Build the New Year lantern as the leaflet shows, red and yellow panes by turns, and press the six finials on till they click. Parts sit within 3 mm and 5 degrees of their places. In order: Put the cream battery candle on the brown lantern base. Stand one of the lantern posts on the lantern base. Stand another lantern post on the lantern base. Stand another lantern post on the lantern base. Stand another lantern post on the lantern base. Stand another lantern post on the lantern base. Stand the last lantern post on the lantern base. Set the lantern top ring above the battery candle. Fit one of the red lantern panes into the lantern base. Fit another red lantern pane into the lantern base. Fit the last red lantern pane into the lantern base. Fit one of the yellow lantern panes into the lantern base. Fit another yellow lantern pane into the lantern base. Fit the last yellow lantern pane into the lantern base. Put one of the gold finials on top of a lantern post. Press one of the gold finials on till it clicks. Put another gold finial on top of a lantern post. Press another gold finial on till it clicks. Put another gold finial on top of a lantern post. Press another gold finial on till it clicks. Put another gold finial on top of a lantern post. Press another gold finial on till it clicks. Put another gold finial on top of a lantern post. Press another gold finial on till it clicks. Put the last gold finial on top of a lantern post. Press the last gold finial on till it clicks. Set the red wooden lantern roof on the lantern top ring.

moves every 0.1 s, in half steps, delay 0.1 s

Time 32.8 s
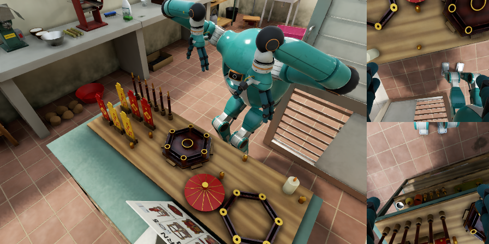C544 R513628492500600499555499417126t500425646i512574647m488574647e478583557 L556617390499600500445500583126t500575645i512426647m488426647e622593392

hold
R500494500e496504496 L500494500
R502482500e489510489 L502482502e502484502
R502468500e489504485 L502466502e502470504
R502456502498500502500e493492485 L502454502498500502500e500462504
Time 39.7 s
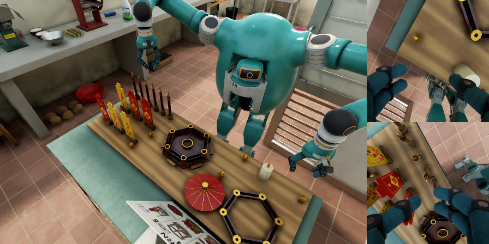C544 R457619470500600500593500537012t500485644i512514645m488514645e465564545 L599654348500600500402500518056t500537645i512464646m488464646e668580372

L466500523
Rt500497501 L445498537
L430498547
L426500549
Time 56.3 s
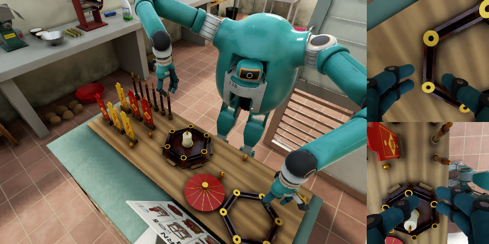C544 R479634441504600505565494576021t500480645i512519647m488519647e455558505 L573673329500600500406500467036t500527645i512474647m488474647e637596362

R484512564
R489516537
R495512514
hold
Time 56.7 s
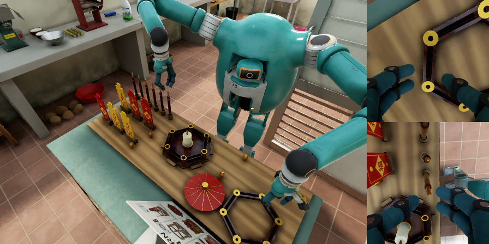C544 R476636453504600505565494576021t500480645i512519647m488519647e455562521 L573673329500600500406500467036t500527645i512474647m488474647e637596362

hold
hold
R500520500
R500542498
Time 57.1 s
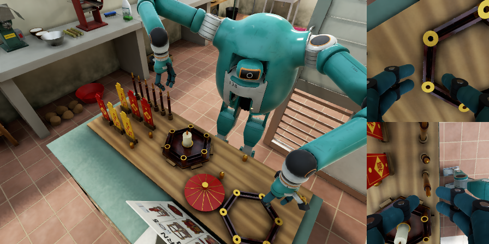C544 R476637453504600505565494576021t500480645i512519647m488519647e455563521 L573672329500600500406500467036t500527645i512474647m488474647e637596362

R500560500
R500566500t500504500i500495500m500495500
R500556500t500505500m500494500
R500540500t500505500i500495500m500494500
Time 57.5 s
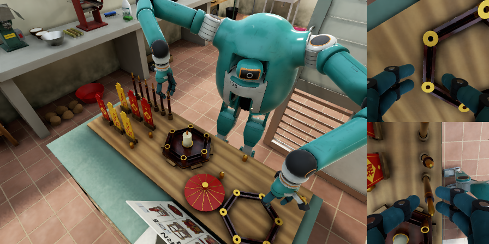C544 R476650453504600506565493576018t500481645i512517647m488517647e454565517 L573673328500600500406500467036t500527645i512474647m488474647e637596362

R500520500t500505500i500494500m500494500
Rt500505500i500495500m500494500
Rt500505500i500494500m500494500
Rt500499500i500494500m500499499
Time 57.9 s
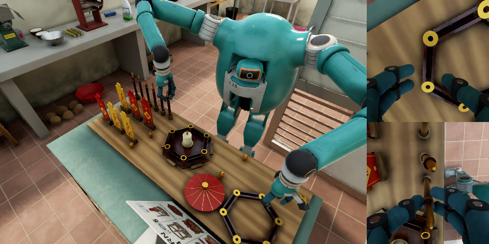C544 R476653453504600505565493576007t500487646i512511647m488511648e453566516 L573672328500600500406500467036t500527645i512474647m488474647e637596362

Ri500494500
Rt500504499i500499499m500494498
Rm500495499
Rt500506498
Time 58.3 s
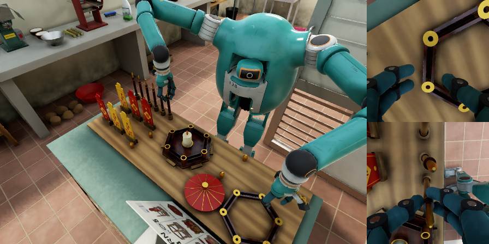C544 R476653453504600505565493576004t500487646i512507646m488510647e453566516 L573673328500600500406500467036t500527645i512474647m488474647e637596362

Rt500504498i500500499
hold
Rt500503499
hold
hold
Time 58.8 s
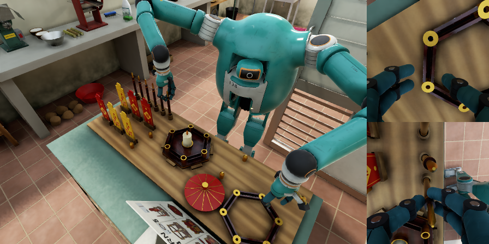C544 R476653453504600505565493576004t500487646i512507646m488510648e453566516 L573673329500600500406500467036t500527645i512474647m488474647e637596362

R500488500e502490504
R500478500
R500472500
R500476500
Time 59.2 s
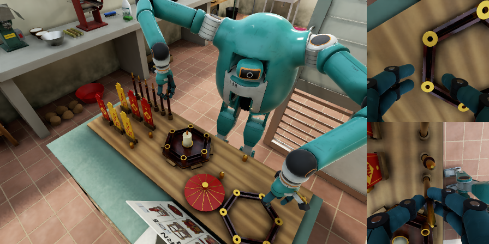C544 R476650453504600505565493576004t500487646i512507646m488510648e453565517 L573672328500600500406500467036t500527645i512474647m488474647e637595362

R500484500
R498494500
hold
R500500500
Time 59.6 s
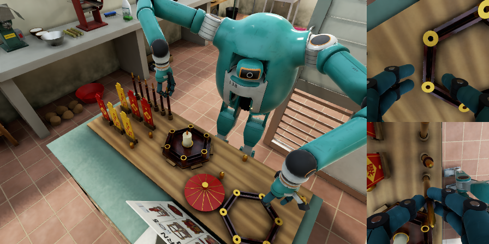C544 R476647453504600505565493576004t500487646i512507646m488510648e454564518 L573673329500600500406500467036t500527645i512474647m488474647e637595362

R500496500
R500478500
R500454496
R504434482
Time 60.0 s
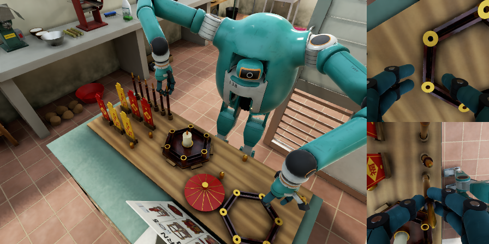C544 R476644453504600505565493576004t500488646i512507646m488510648e454564519 L573673328500600500406500467036t500527645i512474647m488474647e637595362

R511426461500502498500
R518446430e502468434
R524472405e505468401
R527484395e510474389
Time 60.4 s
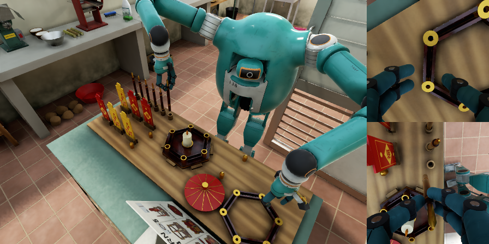C544 R479631439505600505565493575004t500488646i512507646m488510648e455558506 L573672329500600500406500467036t500527645i512474647m488474647e637595362

R526488393
R524488393
R527488395
R527490395
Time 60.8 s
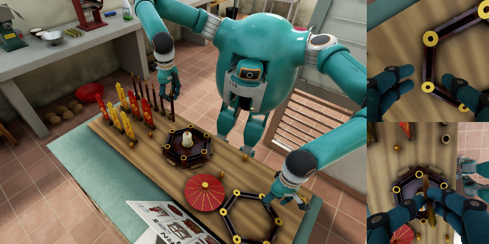C544 R484628419505600506565493575004t500488646i512507646m488510648e458555488 L573672328500600500406500467036t500527645i512474647m488474647e637595362

R526496393
R525510395498500502500
R523526400
R524536405
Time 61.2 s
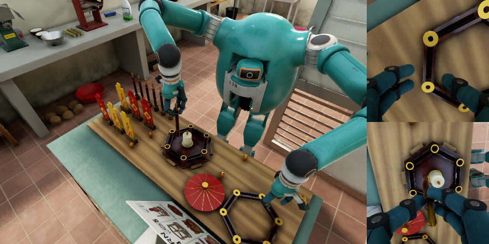C544 R490629396505600506565493575004t500488646i512507646m488510648e466557466 L573673328500600500406500467036t500527645i512474647m488474647e637595362

R520540416
R514534436
R509524461
R503512484
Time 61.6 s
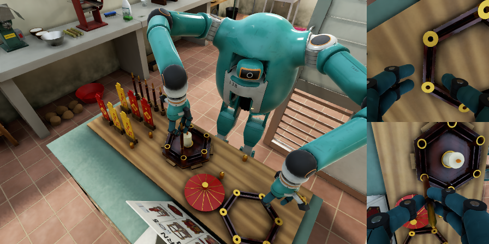C544 R494637379505600506565493575004t500488646i512507646m488510648e477566448 L573673328500600500406500467036t500527645i512474647m488474647e637595362

R500504496
hold
hold
R502504504
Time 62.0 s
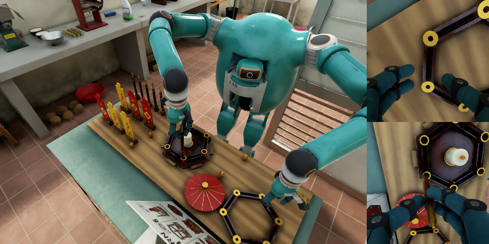C544 R494638378504600505565493575004t500488646i512507646m488510648e477567447 L573672328500600500406500467036t500527645i512474647m488474647e637595362

R507510505e500494502
R505518506
R502524502
R500530500
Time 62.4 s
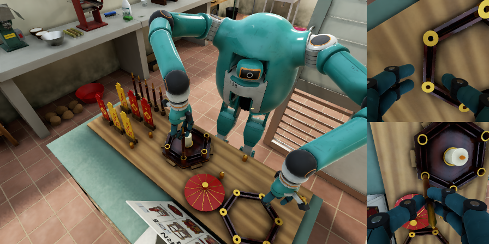C544 R495640379504600505565493575004t500488646i512507646m488510648e477566448 L573673329500600500406500467036t500527645i512474647m488474647e637596362

R500532500
R498530500
R498526500500500498500
R500516500
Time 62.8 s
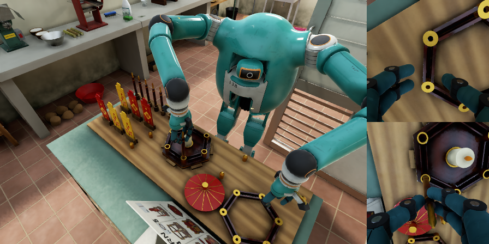C544 R495647379505600505565493575004t500488646i512507646m488510648e476570447 L573672329500600500406500467036t500527645i512474647m488474647e637595362

hold
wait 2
R500500500t500502499m500497499
Rt500499500m500500501
R498498500t500498500i500502500m500502500
